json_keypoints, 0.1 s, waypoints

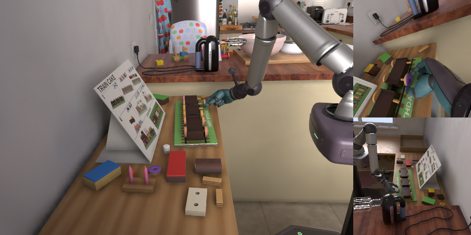R 548 -327 37, 82 28 -49, 25 -96 -14, 21, tips 15 21 124, 15 71 125, 6 44 69, -10 41 61, -21 40 55. Base. Camera 355 858 494, 26 -88 -40, -96 -26 -4
{"arm": {"points": [449.0, -361.3, 96.5, 542.5, -307.5, 40.1, 552.7, -347.0, 34.4], "thumb": [14.9, 21.0, 123.9], "index": [15.0, 70.7, 125.1], "middle": [6.0, 43.6, 68.6], "ring": [-9.7, 41.1, 60.9], "little": [-21.0, 40.3, 55.0]}, "base": [0.0, 0.0, 0.000]}

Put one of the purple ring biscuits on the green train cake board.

{"arm": {"points": [457.8, -358.7, 95.6, 552.8, -311.2, 38.3, 559.6, -336.9, 34.5], "thumb": [15.1, 24.4, 123.4], "index": [15.3, 67.4, 124.6], "middle": [6.0, 43.6, 69.0], "ring": [-9.9, 41.3, 60.9], "little": [-20.6, 40.3, 54.9]}}
